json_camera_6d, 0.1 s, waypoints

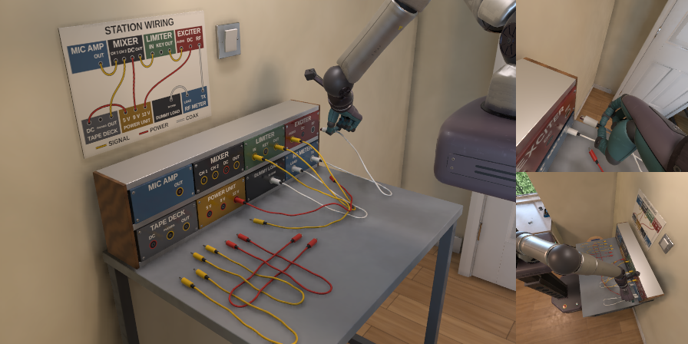R 219 -110 1351, -22 77 60, 68 -32 66, 0, tips 17 38 106, 19 53 108, 7 45 62, -10 43 55, -22 42 50. Base. Camera 594, -3 -91 -41
{"arm": {"position": [0.219, -0.110, 1.351], "rotation": [-0.698, -0.556, 0.451, 0.681, -0.320, 0.659], "gripper": 0.000, "thumb": [0.017, 0.038, 0.106], "index": [0.019, 0.053, 0.108], "middle": [0.007, 0.045, 0.062], "ring": [-0.010, 0.043, 0.055], "little": [-0.022, 0.042, 0.050]}, "base": [0.000, 0.000, 0.000]}

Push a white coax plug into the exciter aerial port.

{"arm": {"position": [0.208, -0.105, 1.371], "rotation": [-0.679, -0.563, 0.470, 0.701, -0.310, 0.642], "gripper": 0.000, "thumb": [0.019, 0.048, 0.101], "index": [0.021, 0.044, 0.102], "middle": [0.007, 0.045, 0.063], "ring": [-0.010, 0.043, 0.055], "little": [-0.021, 0.042, 0.050]}, "base": [0.000, 0.000, 0.000]}
